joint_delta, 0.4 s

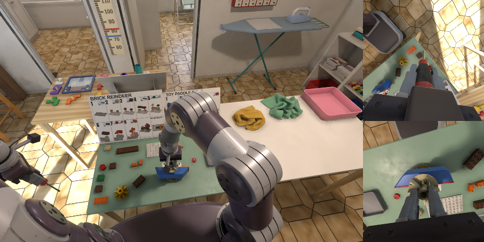R joints -26 25 46 89 0 20 31, 382 -34 151, 1 0 -100, 10 100 0, 23. L joints 43 9 26 99 2 46 84, 329 436 333, 2 -2 -100, 78 63 0, 30. Torso joints 770. Base. Camera 17 -12 901, 63 -12 -77, -19 -98 0

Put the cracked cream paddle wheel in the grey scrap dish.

R635496506511502490364478 L499500500500500500501490 B500500500
